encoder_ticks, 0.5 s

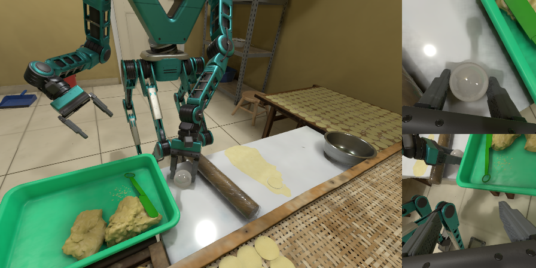R joints -28 6 39 108 69 -85 125, 259 -327 153, 47 56 -68, 43 -82 -38, 94. L joints 40 -13 -83 32 31 -34 -152, 474 -109 21, 38 -28 -88, -59 -81 0, 60. Torso joints 21. Camera 872 -286 485, -72 42 -55, 46 88 7
1730,2120,2497,3280,2832,1076,3468,94,2500,1904,1106,2410,2395,1666,322,60,21

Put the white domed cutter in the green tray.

1730,2120,2497,3280,2831,1076,3468,94,2501,1915,1106,2433,2390,1654,330,76,21
